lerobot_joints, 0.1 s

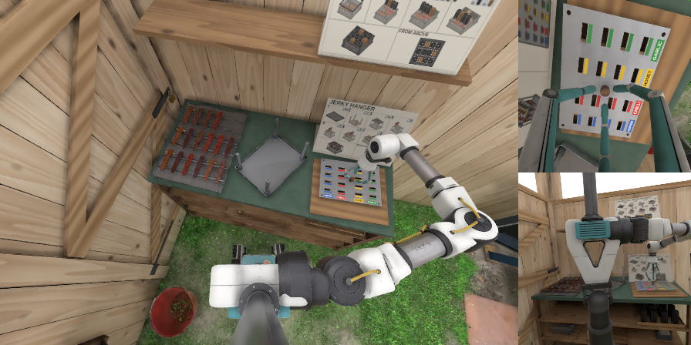R joints 95 77 -110 88 -89 74 40, 468 -482 77, -1 0 -100, -87 49 1, 39, tips 0 -26 200, 22 13 199, -23 13 199. Torso joints 443. Base. Camera 40 -13 1085, 41 0 -91, -1 -100 -1
{"j1.pos": 94.6, "j2.pos": 77.1, "j3.pos": -110.3, "j4.pos": 87.9, "j5.pos": -88.7, "j6.pos": 74.4, "j7.pos": 39.8, "grip.pos": 22, "thumb_x.pos": 0.0, "thumb_y.pos": -25.6, "thumb_z.pos": 199.6, "index_x.pos": 22.5, "index_y.pos": 12.7, "index_z.pos": 199.4, "middle_x.pos": -22.6, "middle_y.pos": 13.4, "middle_z.pos": 199.3, "t1.pos": 442.6, "forward.pos": 0.0, "left.pos": 0.0, "turn_left.pos": 0.0}

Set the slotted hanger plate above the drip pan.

{"j1.pos": 92.6, "j2.pos": 76.4, "j3.pos": -110.8, "j4.pos": 87.1, "j5.pos": -88.8, "j6.pos": 71.7, "j7.pos": 39.8, "grip.pos": 22, "thumb_x.pos": 0.0, "thumb_y.pos": -26.4, "thumb_z.pos": 199.2, "index_x.pos": 22.8, "index_y.pos": 12.8, "index_z.pos": 199.5, "middle_x.pos": -22.0, "middle_y.pos": 13.4, "middle_z.pos": 199.1, "t1.pos": 442.6, "forward.pos": 0.1, "left.pos": 0.0, "turn_left.pos": 0.0}
